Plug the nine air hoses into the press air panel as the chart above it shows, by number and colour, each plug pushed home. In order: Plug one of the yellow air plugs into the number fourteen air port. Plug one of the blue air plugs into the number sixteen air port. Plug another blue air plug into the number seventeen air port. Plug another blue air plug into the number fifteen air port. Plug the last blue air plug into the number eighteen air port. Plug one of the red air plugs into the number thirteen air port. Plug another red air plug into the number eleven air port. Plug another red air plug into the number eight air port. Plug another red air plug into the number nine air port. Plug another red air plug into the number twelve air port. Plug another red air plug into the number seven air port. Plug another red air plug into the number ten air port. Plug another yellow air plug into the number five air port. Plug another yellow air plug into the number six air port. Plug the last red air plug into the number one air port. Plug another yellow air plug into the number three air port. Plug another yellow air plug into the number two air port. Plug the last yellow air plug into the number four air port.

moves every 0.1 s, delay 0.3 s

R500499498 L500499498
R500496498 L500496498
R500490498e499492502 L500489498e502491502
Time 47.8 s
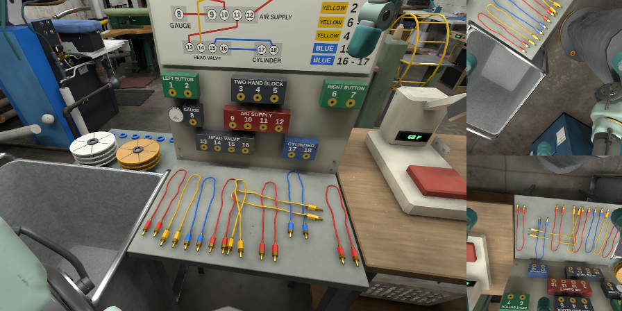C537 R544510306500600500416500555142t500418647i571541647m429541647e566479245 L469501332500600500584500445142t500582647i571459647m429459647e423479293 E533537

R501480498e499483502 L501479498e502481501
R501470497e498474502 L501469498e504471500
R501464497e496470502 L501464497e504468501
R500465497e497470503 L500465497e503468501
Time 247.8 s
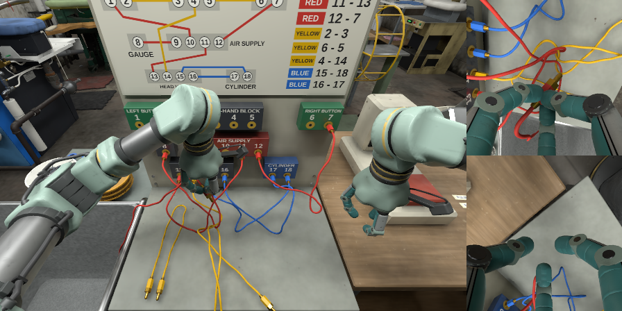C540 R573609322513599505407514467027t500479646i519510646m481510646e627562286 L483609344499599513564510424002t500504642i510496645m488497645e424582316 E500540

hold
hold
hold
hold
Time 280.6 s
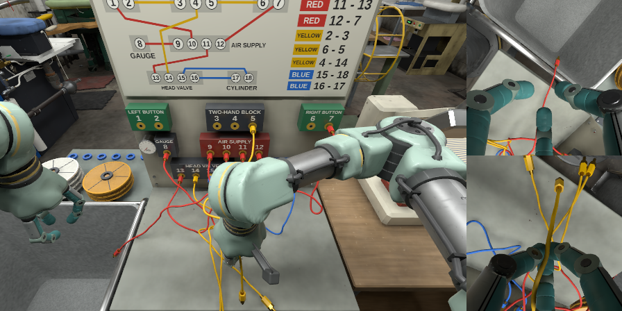C540 R503620309499599514400499497000t500496648i506505649m494505648e571560321 L411603315487599505407486534027t500521646i518490646m482489646e364556270 E500540

hold
hold
hold
hold
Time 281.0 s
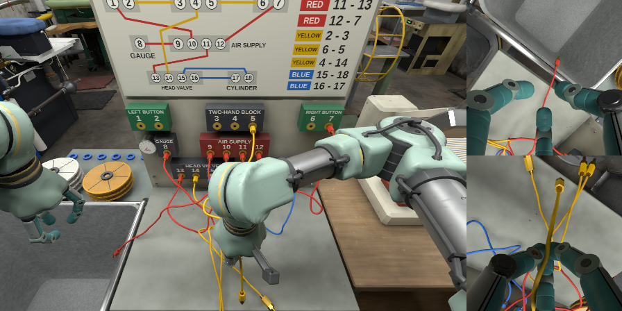C540 R503620309499599514400499497000t500496648i506505649m494505648e571560321 L411603315487599505407486534027t500521646i518490646m482489646e364556270 E500540

hold
hold
hold
R508499500501498500500
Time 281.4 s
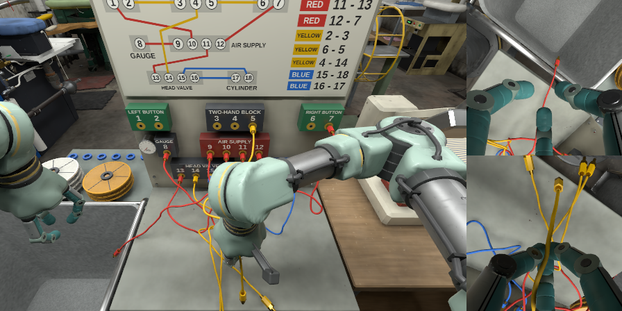C540 R503620309499599514400499497000t500496648i506505649m494505648e571560321 L411603315487599505407486534027t500521646i518490646m482489646e364556270 E500540

R517500502501496500500
R529500505501492500500
R538501508500490500500e545516487
R546501510500488500500
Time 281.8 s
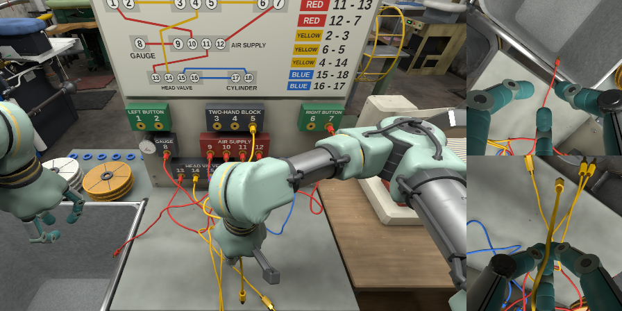C540 R504620309499599514400500497000t500496648i506505649m494505648e571560321 L411603315487599505407486534027t500521646i518490646m482489646e364556270 E500540

R551502510501487500500
R554502511501486500500
R555502511501485499500
R555502512501485499500e558518465
